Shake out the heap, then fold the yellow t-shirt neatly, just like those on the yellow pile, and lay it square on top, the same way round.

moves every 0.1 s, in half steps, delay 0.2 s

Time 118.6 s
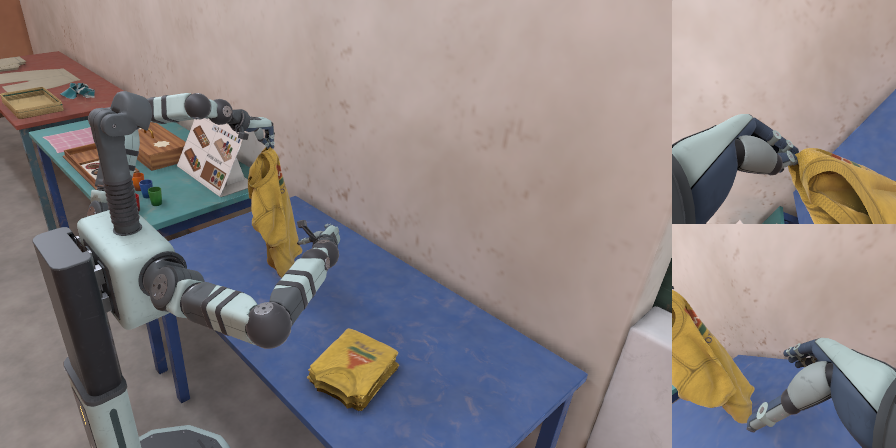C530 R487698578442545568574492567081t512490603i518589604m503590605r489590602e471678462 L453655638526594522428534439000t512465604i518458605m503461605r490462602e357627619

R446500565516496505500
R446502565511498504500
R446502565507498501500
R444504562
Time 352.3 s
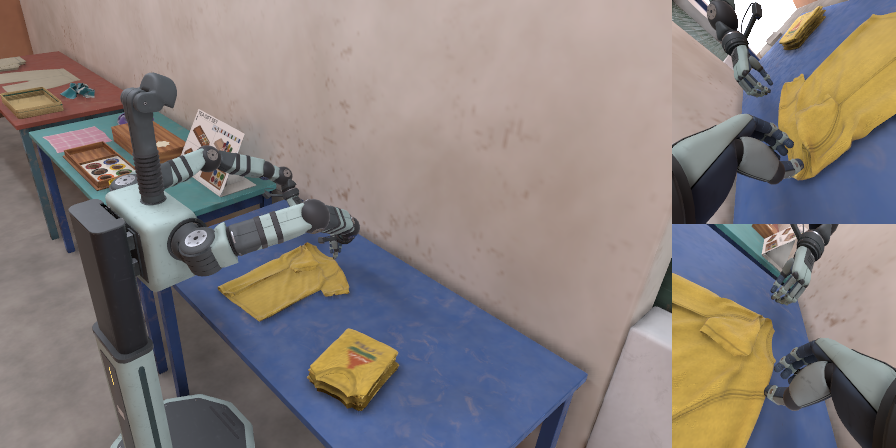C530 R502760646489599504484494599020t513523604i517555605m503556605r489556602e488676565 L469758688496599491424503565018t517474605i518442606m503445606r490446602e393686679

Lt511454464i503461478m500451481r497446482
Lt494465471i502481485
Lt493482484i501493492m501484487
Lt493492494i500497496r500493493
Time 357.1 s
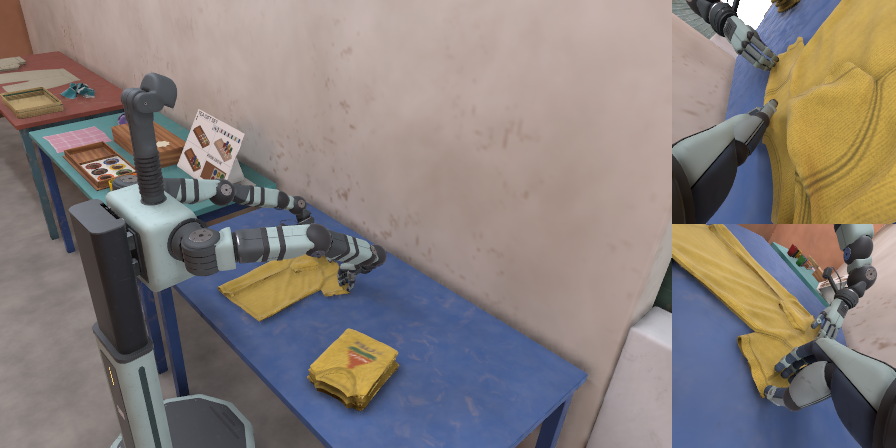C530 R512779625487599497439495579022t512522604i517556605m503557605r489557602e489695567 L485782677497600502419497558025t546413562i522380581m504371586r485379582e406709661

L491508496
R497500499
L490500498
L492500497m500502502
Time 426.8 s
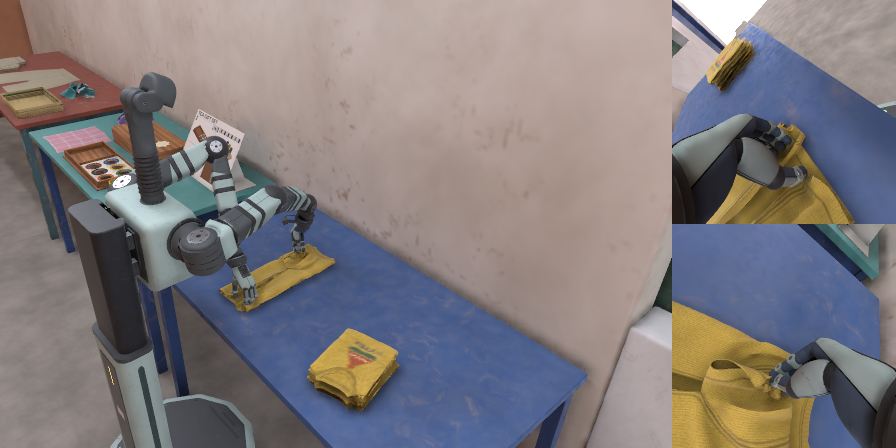C530 R469773670504591458465541584000t513536604i519542606m503540606r489539602e456687608 L428778606482598501427486566034t513484605i518438605m504437605r490437602e404671663

L510490488
L515494481499500498500
L518498478
L520500477499500498500
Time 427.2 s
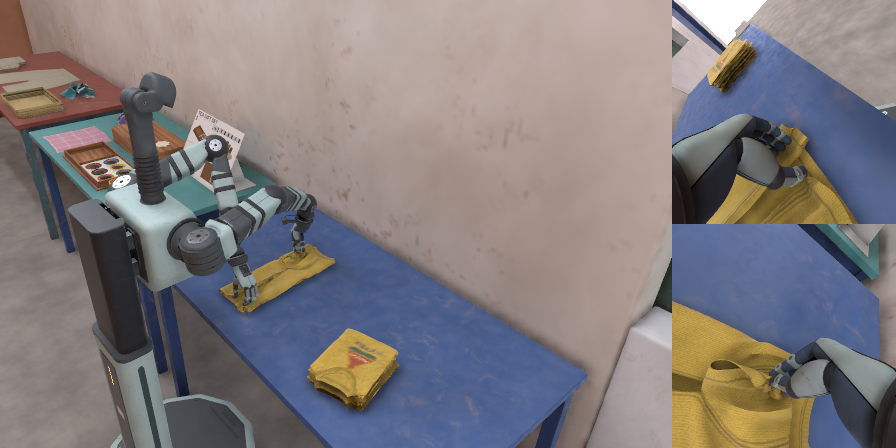C530 R469773670505591458465541584000t513536604i519542606m503540606r489539602e456687608 L429776605481598500427486566034t513484605i518438605m503437605r490437602e405670662

L519502479498500496500
L515504481
L511508486
L506510490
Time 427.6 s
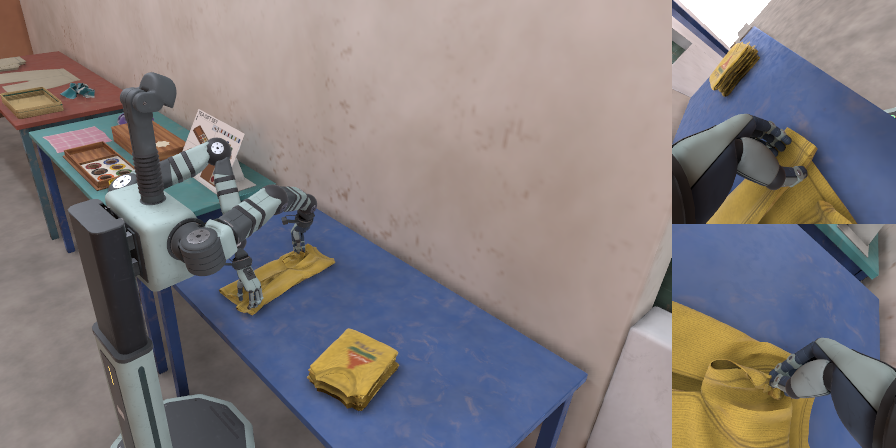C530 R469773669505591458465541584000t513536604i519542606m503540606r489539602e456687608 L433777600483599499426488567034t513484605i518438605m503437605r490437602e407671659

L502510495
hold
hold
hold
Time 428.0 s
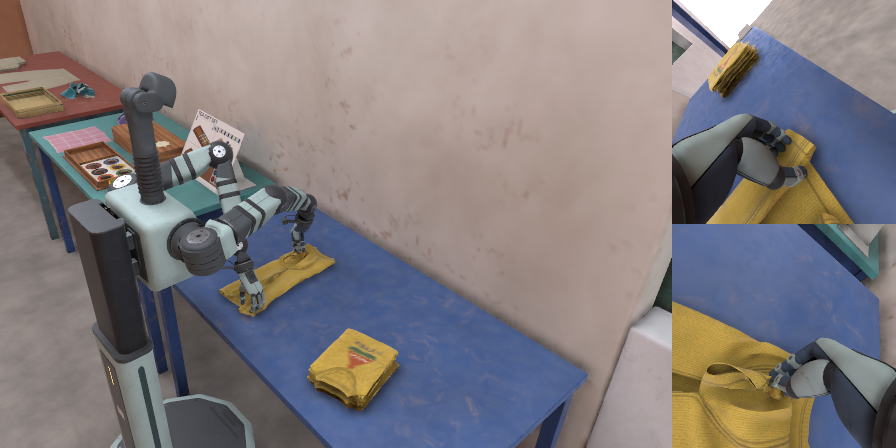C530 R469773670505591458465541584000t513536604i519543606m503540606r489539602e456687608 L435778599483599499426488567033t513484605i518438605m503439605r490437602e409673657

R499498498 L500496500m501498501
R498498501 L500486500i500499500m501497501r500499500
R498498501 L497474499
R497496504499502498500 L496466502499500498500m500499500
R496496504497502499500 L492464506496498497500
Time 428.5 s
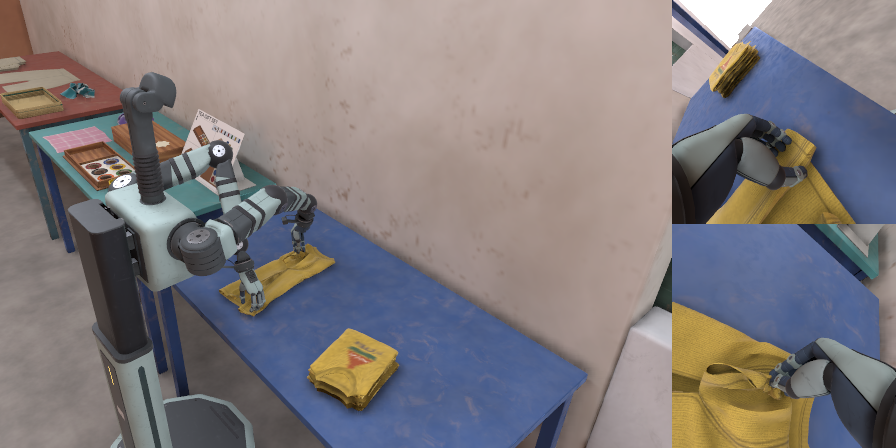C530 R469773670504591458465541584000t513536604i519542606m503540606r489539602e456687608 L435777599484599499426488567034t513484605i518438605m504438605r490437602e408672657

R494498505497502499500 L487466513496496496500m499501500
R496498504497502499500 L479468524495496494500
R497498504497502499500 L473472531495496494500e459486548
R496500504499502498500 L469474540496496496500e451488554
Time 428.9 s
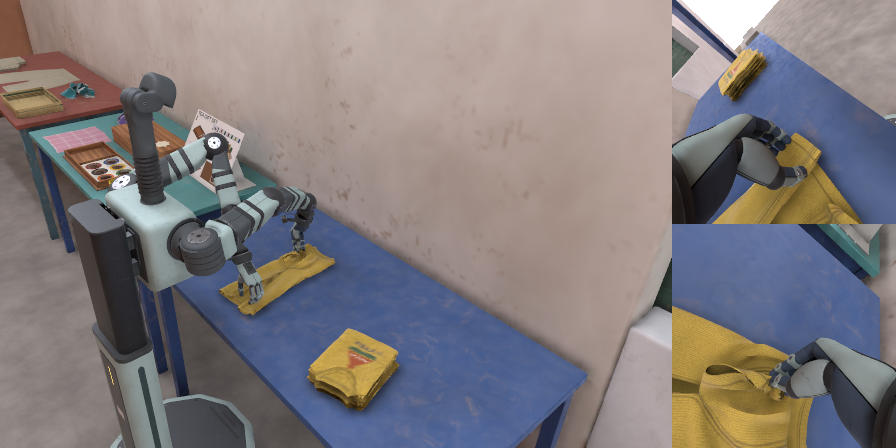C530 R469773671504590457466542584000t513536604i519543606m503540606r489539602e454689609 L434770600486599497425491566035t513484605i518437605m504437605r490437602e404666660

R495502503499502498500 L463478548496496496500
R496504502 L461484551496496496500
R496504502 L462490548496496496500
R497504499 L470496538
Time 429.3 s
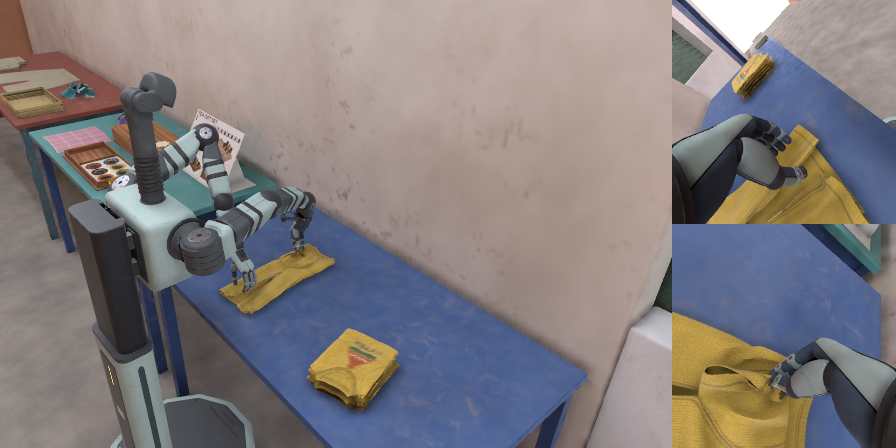C530 R469773673504589455468544584000t513536604i519543606m503540606r489539602e452692610 L427764609490599493423497564034t513484605i518437605m503437605r490437602e394663671

R498502496497502499500 L480498523499498498500
L491498509
R499498494500500500500
hold
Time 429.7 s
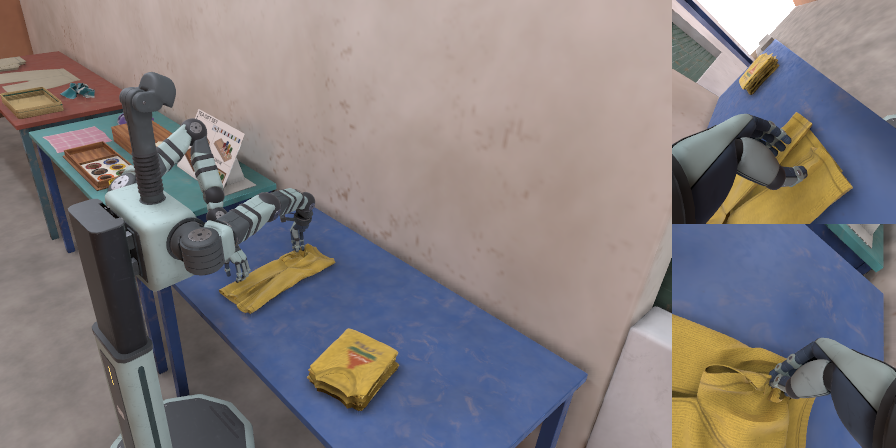C530 R468775674505589454468545584000t513536604i519543606m503540606r489539602e450696611 L421763618493599490422500562034t513484605i518437605m503437605r490437602e384663679

hold
R498498496
hold
hold
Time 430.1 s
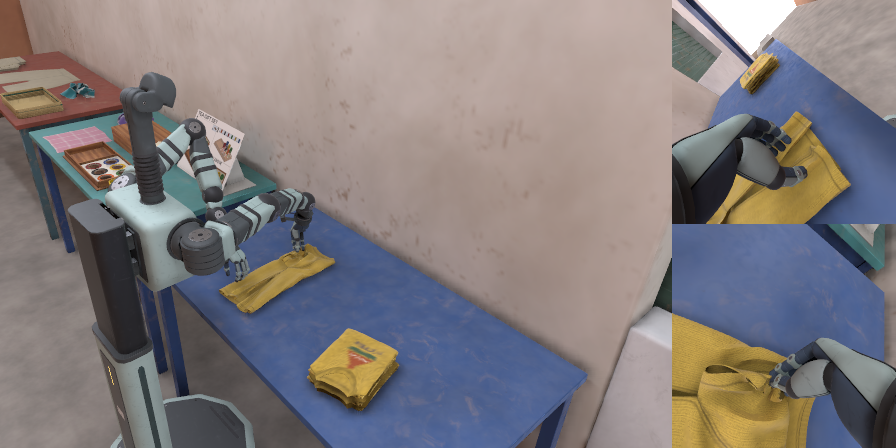C530 R468775673505589454468545584000t513536604i519543606m503540606r489539602e450696611 L421763618493599490421500562034t513484605i518437605m503437605r490437602e383663679

hold
hold
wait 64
R498496492
R500494491t505531480i496479488m501491494r500503501
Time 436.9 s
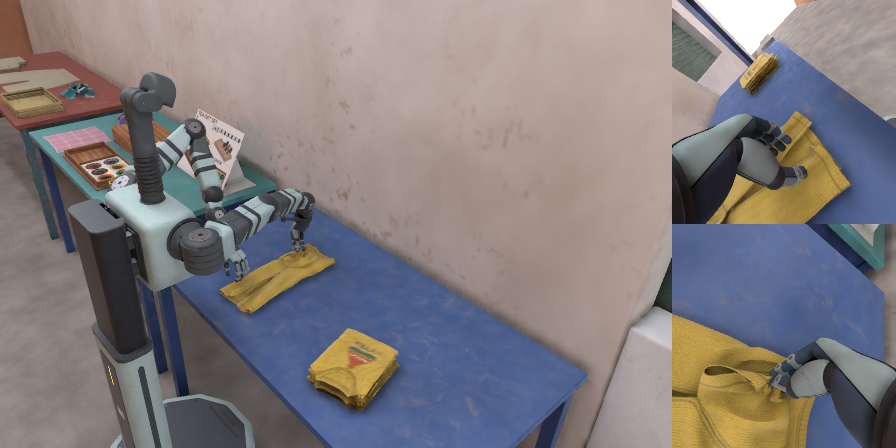C530 R468775674505589454468545584000t512536604i519543606m503540606r489539602e450696611 L421763618493599491421500562034t513484605i518437605m503437605r490437602e383663679

R502492490t502509495i499500499m500506499r499511501
R501492488t500485500i499515500m500516500r499519501
R501492488t500479501i500519500m499521501r500517500
R502494490t500477501i499518498m500516499r501510499
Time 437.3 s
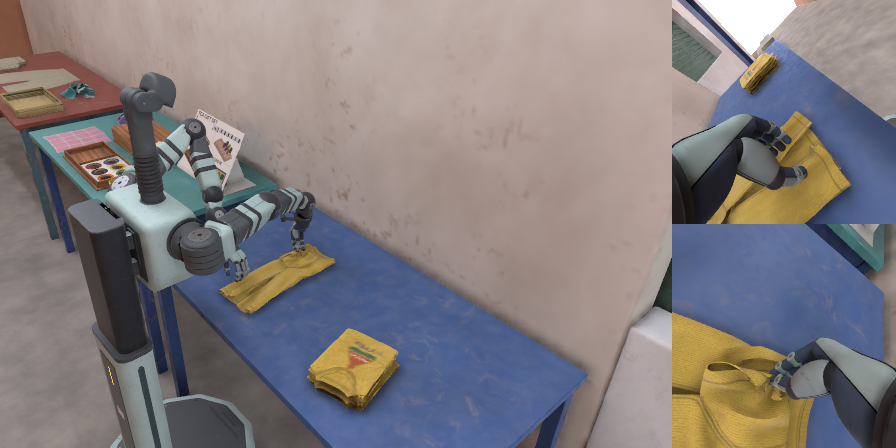C530 R469774673505589454468545584000t513537603i519546606m504545605r489545603e451694611 L421763618493599490421500562034t513484605i518437605m503437605r490437602e383663679

R502494490t500489500i499509499m500508499r501508499
R500494491t500497500i499502500
hold
R499496494
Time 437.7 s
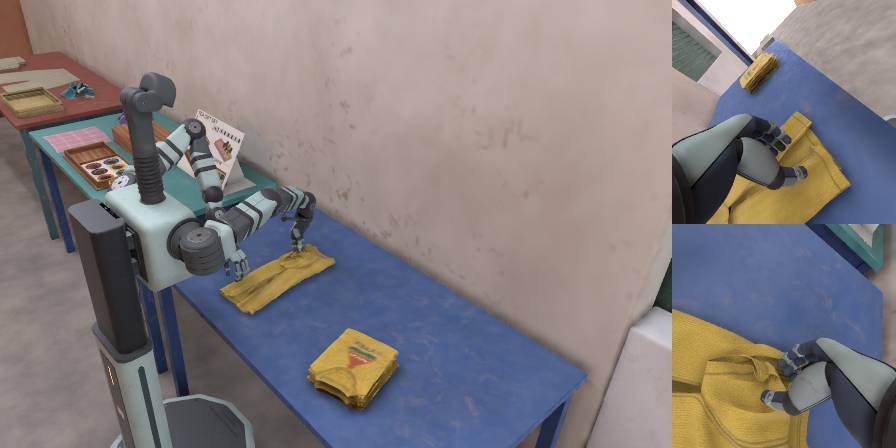C530 R469773671505589454468545584035t513516604i518564605m503563605r489561602e453691610 L421763618493599490421500562034t513484605i518437605m503437605r490437602e383663679

hold
hold
hold
hold
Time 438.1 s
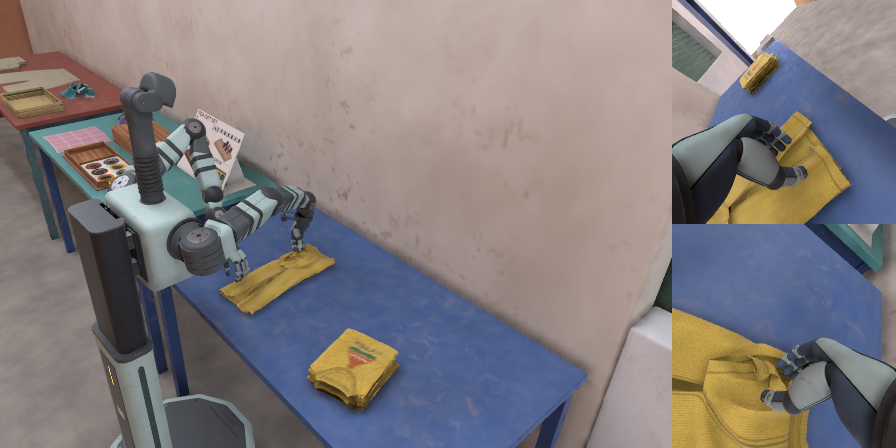C530 R469772671505589454468545584034t513516604i517563605m503563605r489563602e453690610 L421763618493599491421500562034t513484605i518437605m503437605r490437602e383663679

hold
R498498496503500501500
hold
R500498496505500502500
R499500494505500502500
R499498494505498502500
R500498496506498504500
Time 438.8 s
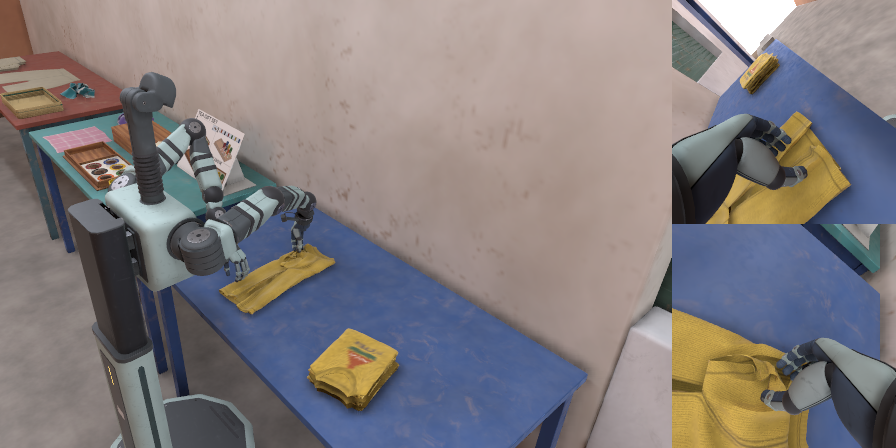C530 R469773671504590456468543585034t513516604i517563605m503563605r489563602e454689609 L421763618493599490421500562034t513484605i518437605m503437605r490437602e383663679

R500498496509500504500
R501500493509500504500
R501500493509498504500
R499498494511498504500
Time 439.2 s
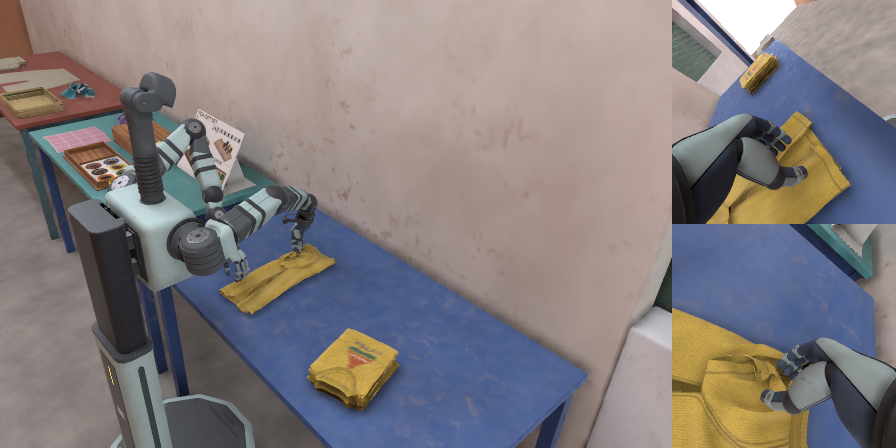C530 R469773671502592461467538586034t513516604i517563605m503563605r489563602e457686607 L421763618493599490421500562034t513484605i518437605m503437605r490437602e383663679

R499498494511498504500
R500498496511498504500e521504485
R498500496511498504500
R499500494512498505500
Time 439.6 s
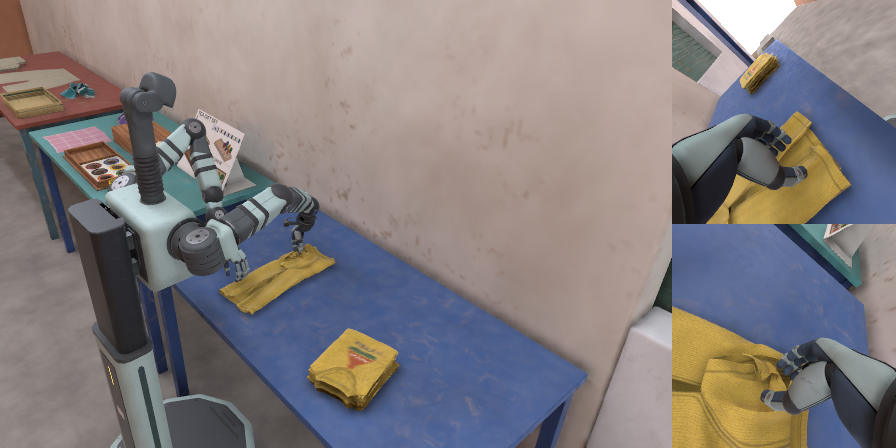C530 R470773670500595468464530588034t513516604i517563605m503563605r489563602e462684604 L421763618493599491421500562034t513484605i518437605m503437605r490437602e383663679

R499500494512498505500
R500500496511500504500
R498500496511498504500
R498500496512498505500
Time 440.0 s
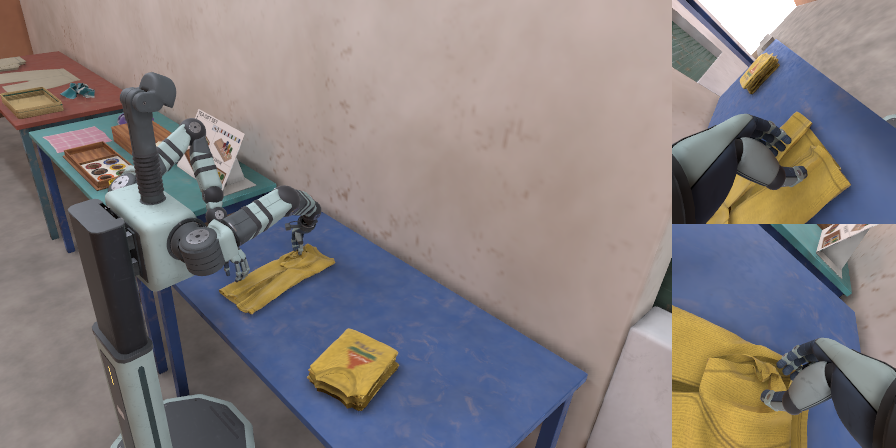C530 R470773670497597476462522590034t513516604i517563605m503563605r489563602e466684600 L421763618493599491421500562034t513484605i518437605m503437605r490437602e383663679

R497500495512498505500
R499500494512498505500
R500498496512498505500
R498500496511498504500
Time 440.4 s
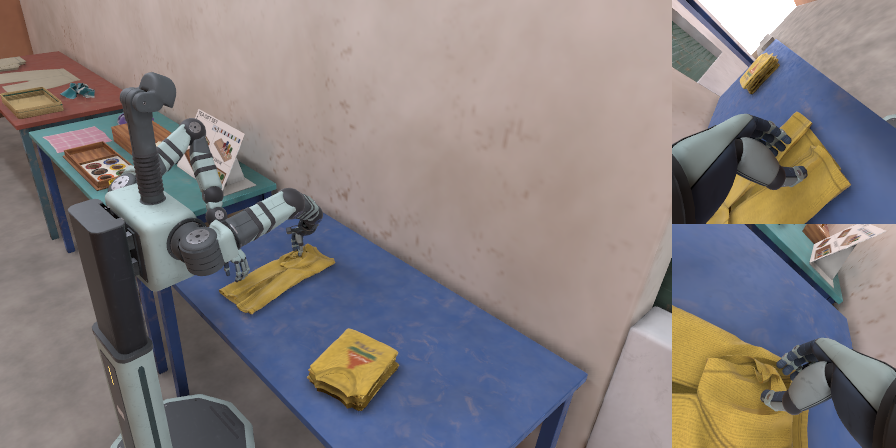C530 R469774670494598484460513591034t513516604i517563605m503563605r489563602e470684597 L421763618493599491421500562034t513484605i518437605m503437605r490437602e383663679

R498502496509498504500
R496504497510498506500
R499504498512498505500
R498502496512498505500
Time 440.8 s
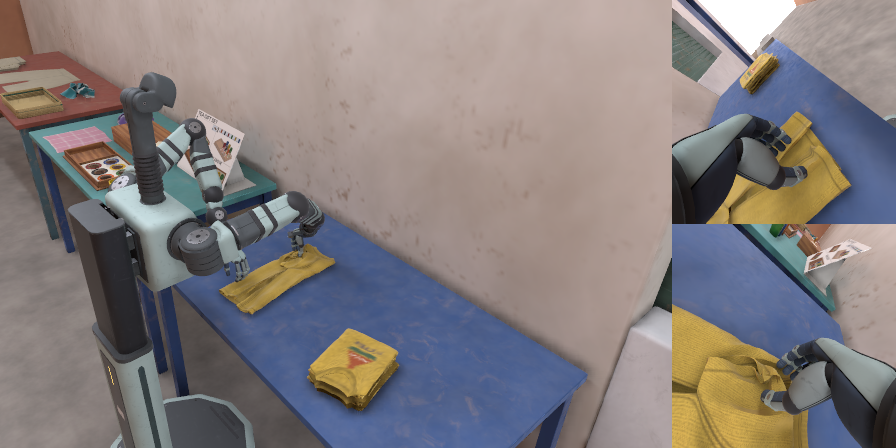C530 R469774670491599491459504591034t513516604i517563605m503563605r489563602e473685594 L421763618493599491421500562034t513484605i518437605m503437605r490437602e383663679

R498500496511498504500
R496502497511498504500
R496502500512498505500
R497502499510498506500
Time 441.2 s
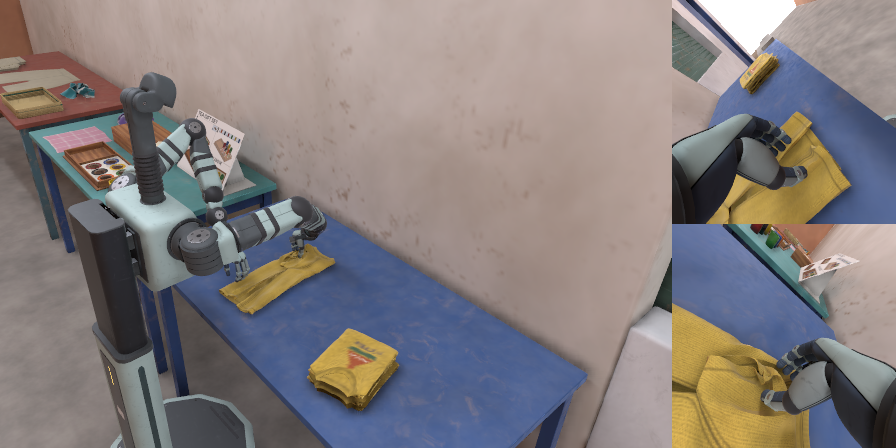C530 R469775670487599499458495590034t513516604i517563605m503563605r489563602e476688591 L421763618493599491421500562034t513484605i518437605m503437605r490437602e383663679

R496500500509498504500
R491498505509498504500
R486496512509498504500
R481494521509500504500
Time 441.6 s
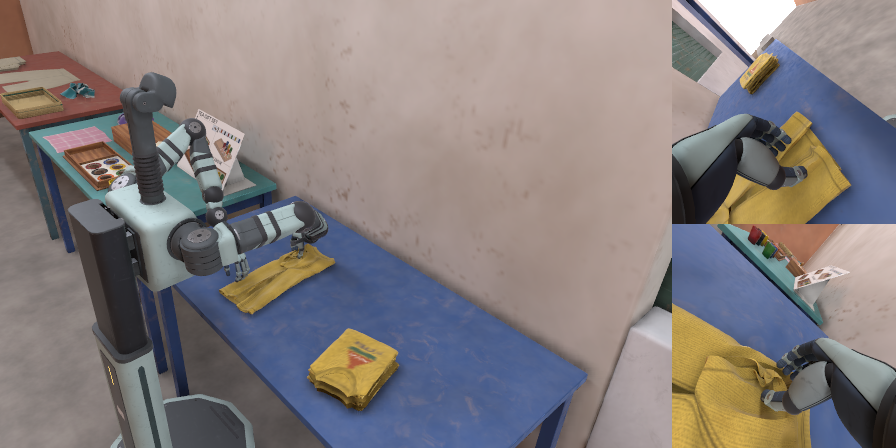C530 R468775670483598507456487589034t513516604i517563605m503563605r489563602e478691589 L421763618493599491421500562034t513484605i518437605m503437605r490437602e383663679

R478496522
R481498521503500501500
R484496517
R488498513
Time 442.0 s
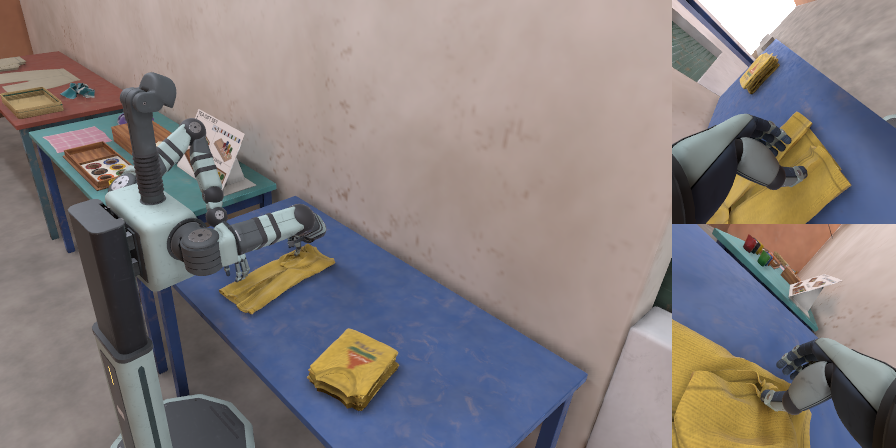C530 R465775675480597512457481588034t513516604i517563605m503563605r489563602e477693590 L421763618493599491421500562034t513484605i518437605m503437605r490437602e383663679

R493502508
R495508503
R497510499
R499508498
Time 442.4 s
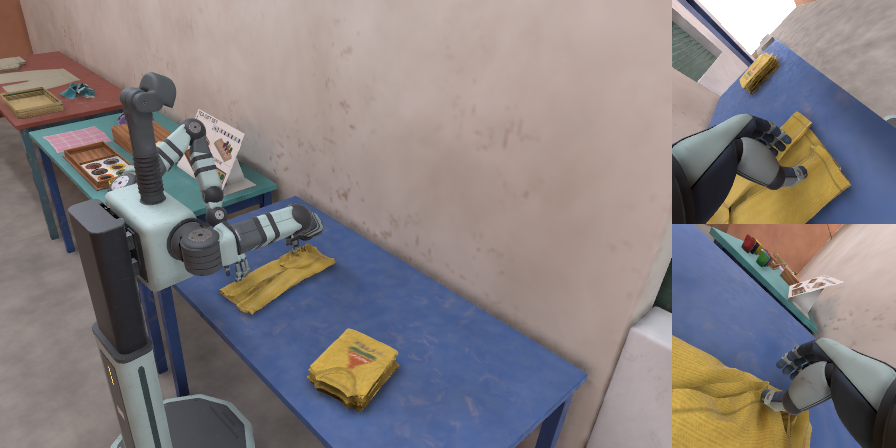C530 R462775678480597512456480588034t513516604i517563605m503563605r489563602e475694592 L421763618493599491421500562034t513484605i518437605m503437605r490437602e383663679

R499506498
hold
R496500497
hold
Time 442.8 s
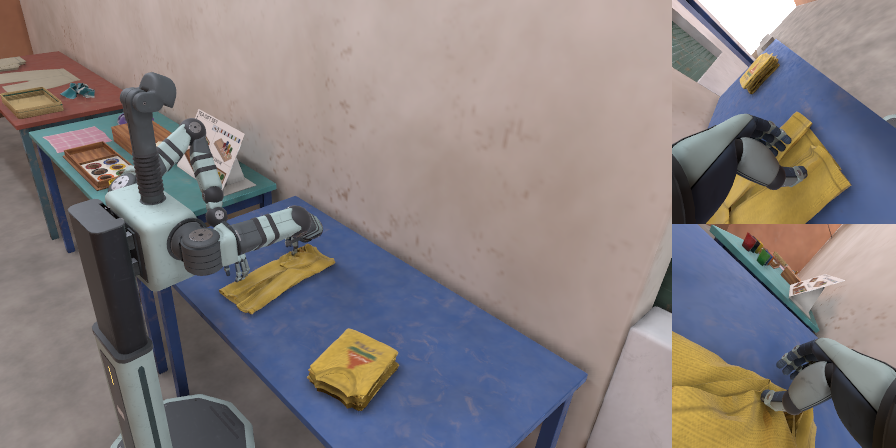C530 R462777678480597512457480588034t513516604i517563605m503563605r489563602e474696593 L421763618493599491421500562034t513484605i518437605m503437605r490437602e383663679

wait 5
R497498499
hold
hold
R499500498
R499498498
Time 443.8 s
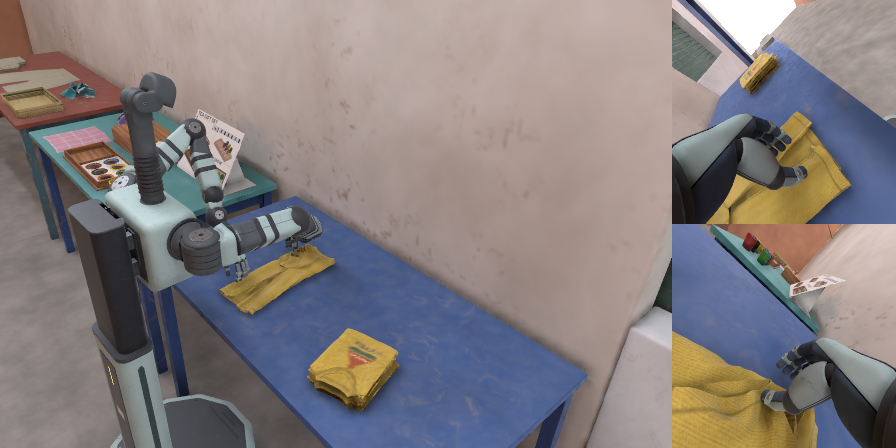C530 R462777678480597512456480588034t513516604i517563605m503563605r489563602e474696593 L421763618493599491421500562034t513484605i518437605m503437605r490437602e383663679

R499494498
R499490498
R499484498
R498476496
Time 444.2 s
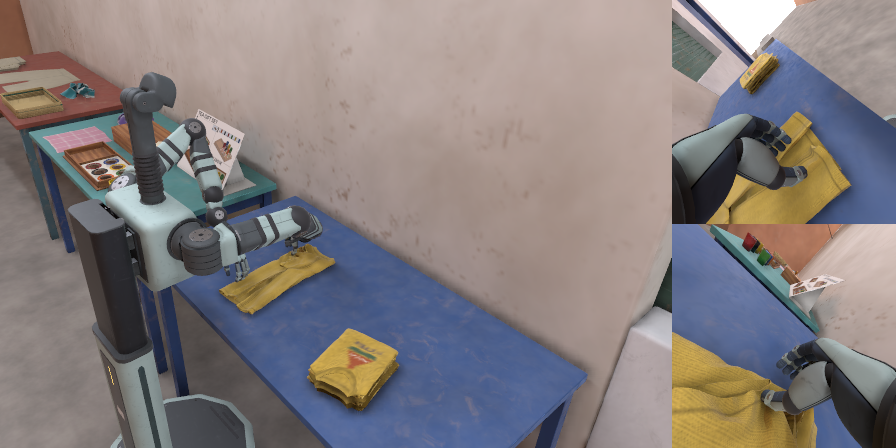C530 R462777678480597512456480588034t513516604i517563605m503563605r489563602e474696593 L421763618493599491421500562034t513484605i518437605m503437605r490437602e383663679

R498472496499500498500
R500474496
R504478489494496496500
R508482480491494496500
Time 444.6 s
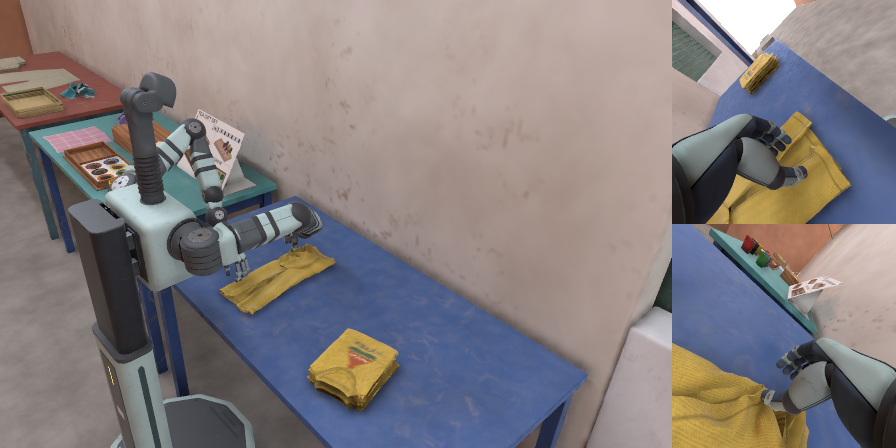C530 R462772678481597512456481588034t513516604i517563605m503563605r489563602e475692592 L421763618493599491421500562034t513484605i518437605m503437605r490437602e383663679

R515484468490494494500
R523486457488494495500
R526488449488494495500
R527492446488494495500e513478478
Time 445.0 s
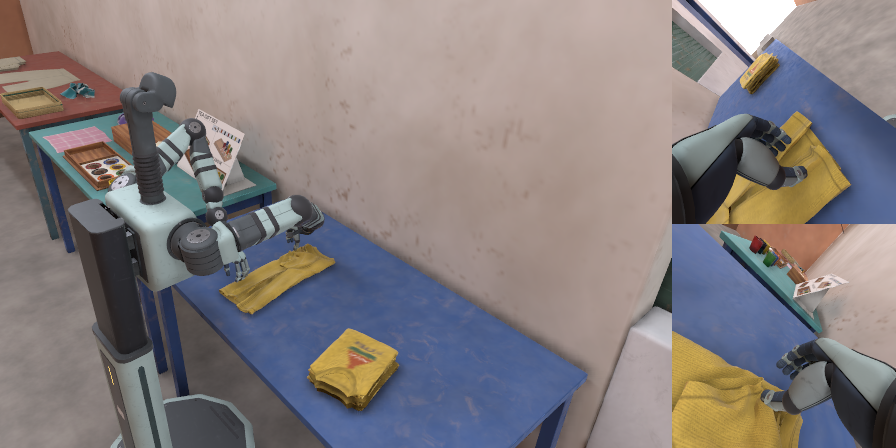C530 R465769673484599505452488587034t513516604i517563605m503563605r489563602e475687591 L421763618493599490421500562034t513484605i518437605m503437605r490437602e383663679

R528494448490494494500e513482478
R528496448489494492500
R527498451487494493500
R524500454490494494500
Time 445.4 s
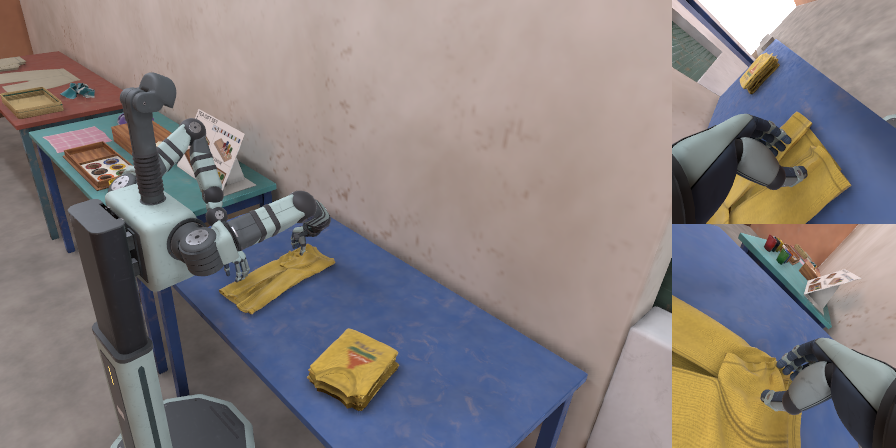C530 R471767662489599497448497585034t513516604i517563605m503563605r489563602e478681586 L421763618493599491421500562034t513484605i518437605m503437605r490437602e383663679

R525504456491496496500
R526508453490496494500
R524512459490496494500
R519516466493496495500
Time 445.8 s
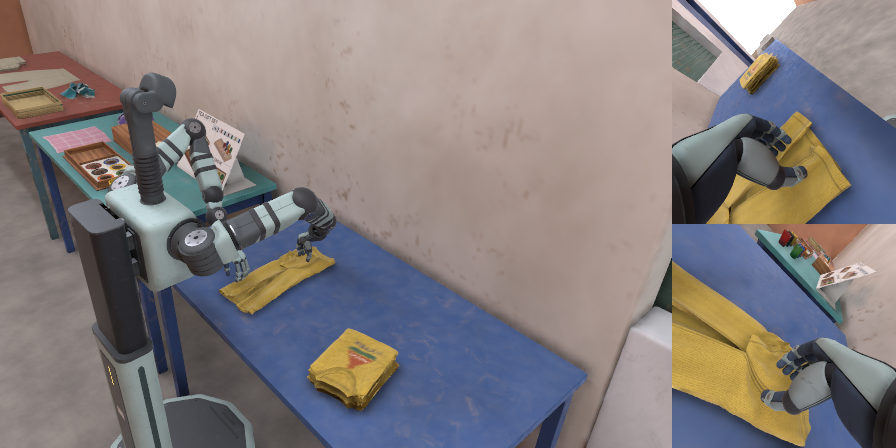C530 R477768652493599489445506583034t513516604i517563605m503563605r489563602e480676583 L421763618493599491421500562034t513484605i518437605m503437605r490437602e383663679

R515526477494496496500
R512536483
R512532485
R515522481
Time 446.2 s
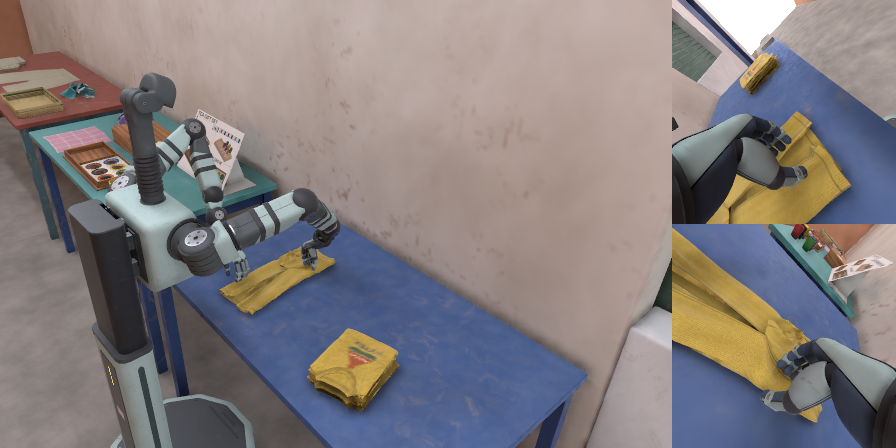C530 R482773645497599483443512581034t513516604i517563605m503563605r489563602e480676582 L421763618493599491421500562034t513484605i518437605m503437605r490437602e383663679

R515514481
R512512485
R508508489
R504504494
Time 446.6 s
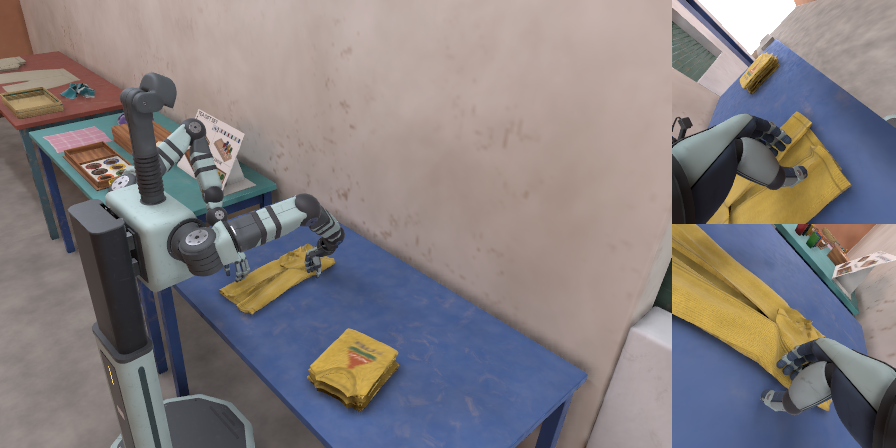C530 R485778642497599483443512581034t513516604i517563605m503563605r489563602e481680581 L421763618493599491421500562034t513484605i518437605m503437605r490437602e383663679

hold
hold
Rm500500501
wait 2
R499494498
R499486498
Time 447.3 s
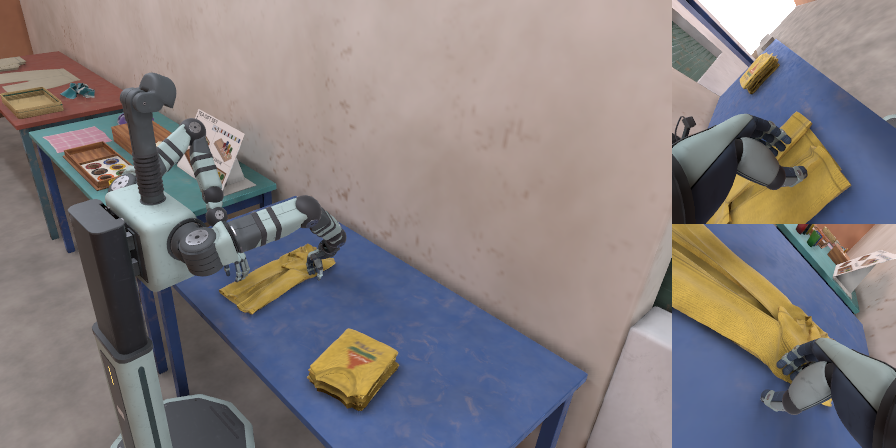C530 R486779641497599483443512581034t513516604i517563605m503563606r489563602e482681581 L421763618493599491421500562034t513484605i518437605m503437605r490437602e383663679

R496476497
R493470495
R485470492
R474474488
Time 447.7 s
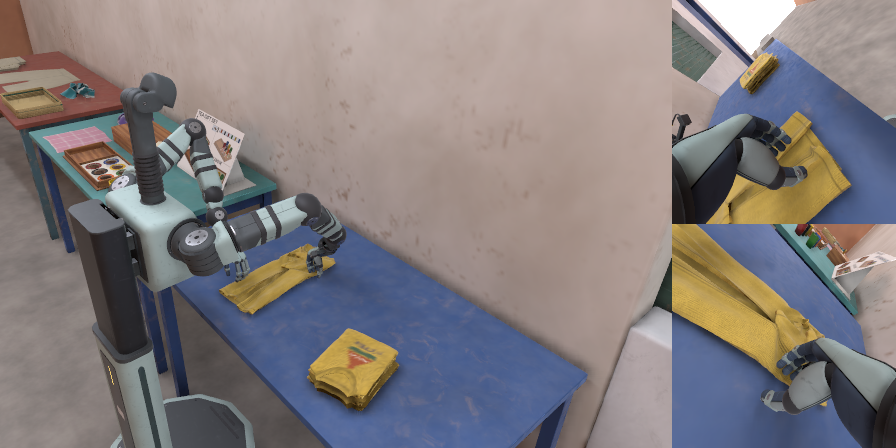C530 R486776640497599483443512581034t513516604i517563605m503563606r489563602e482679580 L421763618493599491421500562034t513484605i518437605m503437605r490437602e383663679

R460478487
R451482482e501476484
R449490479
R452498475
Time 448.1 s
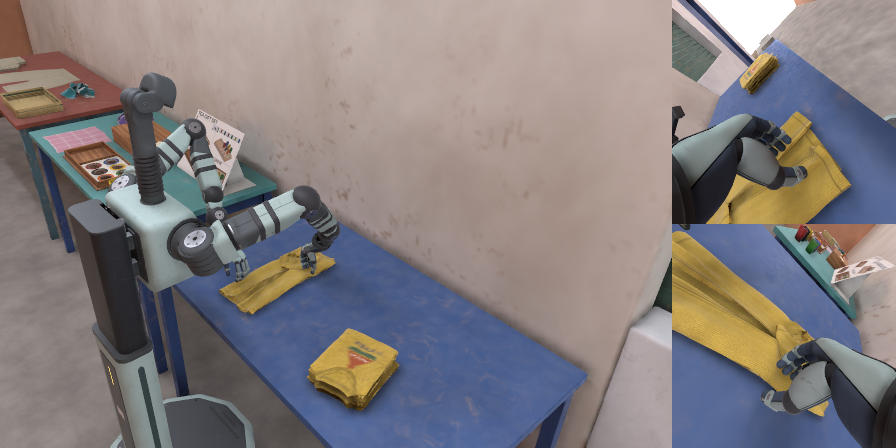C530 R480771638497599483443512581034t513516604i517563605m503563606r489563602e481672578 L421763618493599491421500562034t513484605i518437605m503437605r490437602e383663679

R457512472
R464526469
R478530471
R494528474
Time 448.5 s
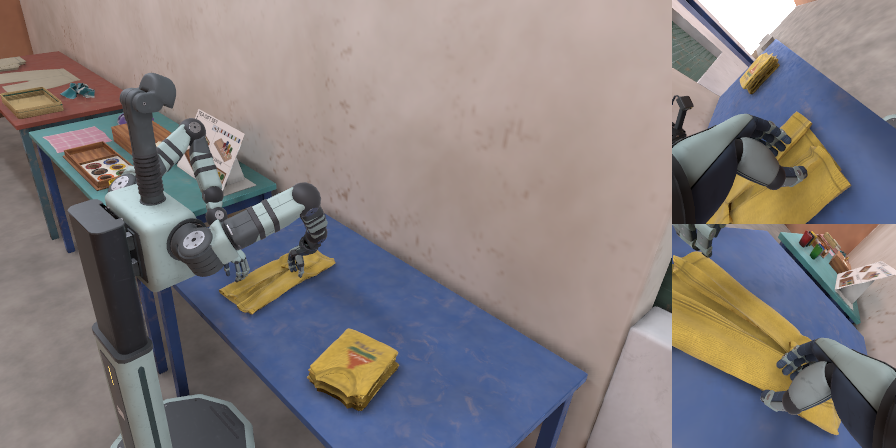C530 R470772633497599483443512581034t513516604i517563605m503563606r489563602e482668574 L421763618493599491421500562034t513484605i518437605m503437605r490437602e383663679

R506524477
R515518477
R514510484
R508506489
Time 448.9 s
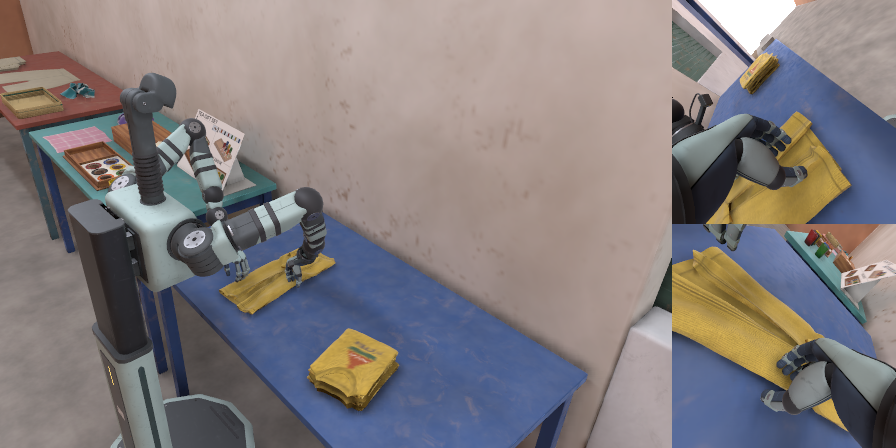C530 R469778627497599483443512581034t513516604i517563605m503563606r489563602e483671573 L421763618493599491421500562034t513484605i518437605m503437605r490437602e383663679

R502504495
hold
Rm500500499
hold
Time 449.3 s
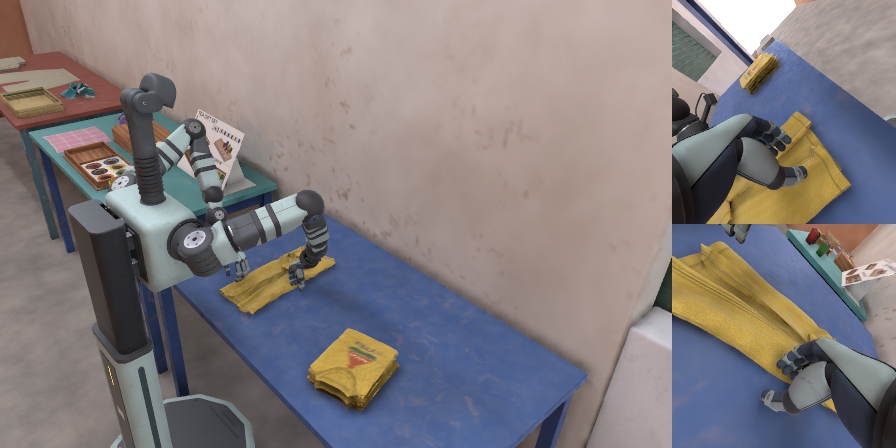C530 R471779625497599483443512581034t513516604i517563605m503563606r489563602e484672572 L421763618493599491421500562034t513484605i518437605m503437605r490437602e383663679

hold
R497488499e500494500 L499490498e501492502
R497472499e500478500 L499474498e501476502
R500458500e500462500 L497458499e498460501
R499448498e500454500 L497448499e496452500
R497446499e499452498 L497448499e496450500
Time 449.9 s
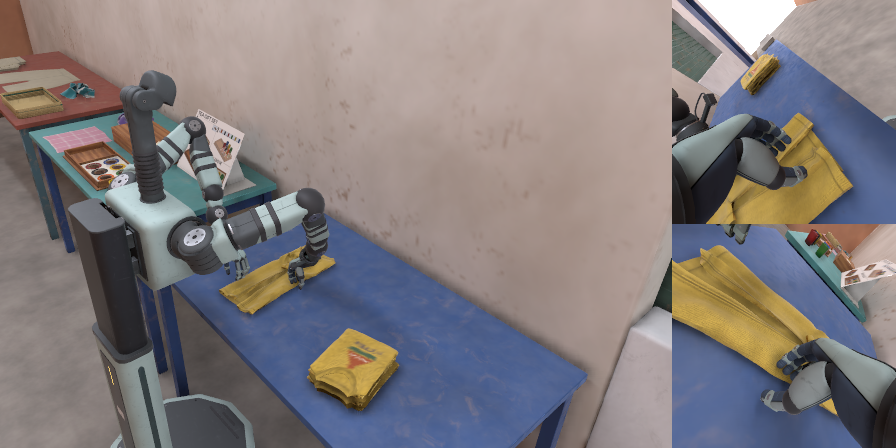C530 R471776625497599483443512581034t513516604i517563605m503563605r489563602e484670571 L421761618493599491421500562034t513484605i518437605m503437605r490437602e383660679

R497452499e500458500 L497454499e497456499
R499460498e499464503 L499462498e500462500
R500468500e500470504 L499466498e503468501
R497480499e501480506 L499478498e506480504
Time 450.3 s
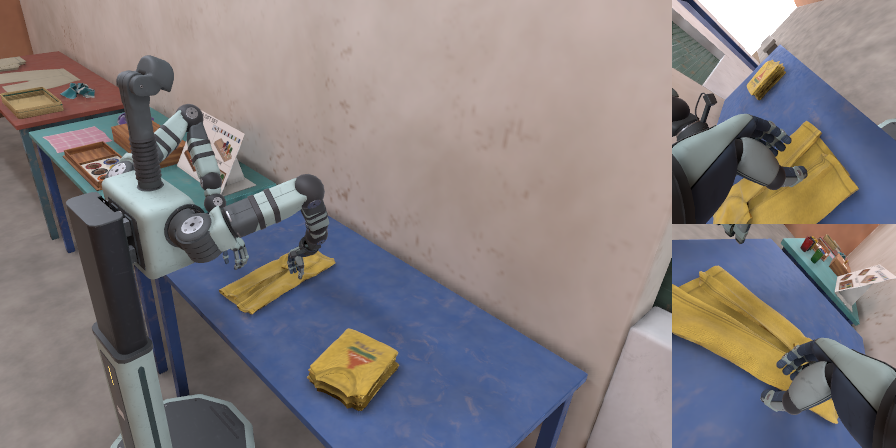C530 R471766625497599483443512581034t513516604i517563605m503563605r489563602e484659571 L421750618493599491421500562034t513484605i518437605m503437605r490437602e382650679

R497492499
hold
hold
hold
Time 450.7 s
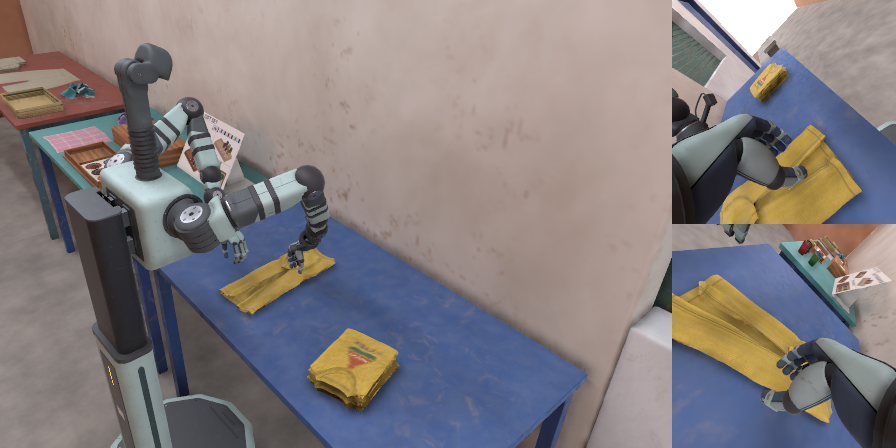C530 R471761625497599483443512581034t513516604i517563605m503563605r489563602e484654572 L421745618493599491421500562034t513484605i518437605m503437605r490437602e383645679

L497498499
R496498496502502499500t500503500i500496500m500497500r500497500 L497500499t500496500i500503500m500504500r500504500
R492498493502504499500t500505500i500495500m500496500r500495500 L496504502500498500500t500495500i500505500m500505500r500505500
R486498485503506501500m500496500 L495510503499494498500
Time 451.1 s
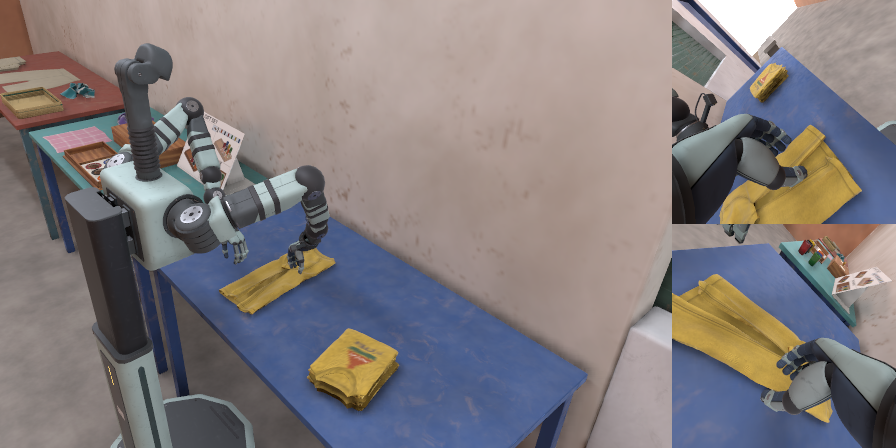C530 R471761625497599483443512581034t513516604i517563605m503563605r489563602e484654572 L421745618493599491421500562034t513484605i518437605m503437606r490437602e383645679

R474500475504508503500t500504499i500497499m500499500 L493518504501488497500t500491498i500504499m500503499
R465502466505512502500t501514496i500491498m500496499 L490526503501484497500t500499500i500501500m500501500r500501500
R459504458508516503500t500499500i501500500m500501500 L488530504501482497500
R452506455508518503500t500506499i500497500m500498500 L488534504501480497500
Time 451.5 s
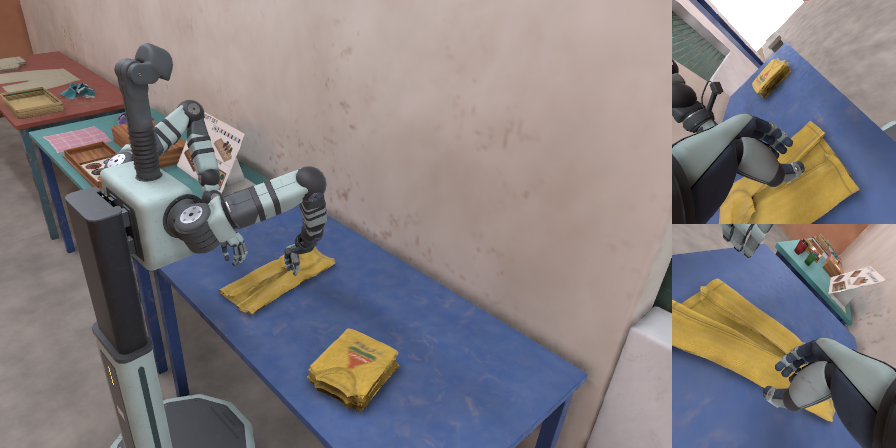C530 R467761622495599486447510584023t513522604i517557605m503559605r489558602e485654568 L420748619494599490418501557021t513476604i518443605m503443605r490441602e383648681

R451508455508518503500t499494502i500504501m500500501 L487536502500478496500
R452508457508518503500 L487536502498478496500
R452510457508518503500 L487536502498480496500
R452514457508520503500 L487536502501480497500
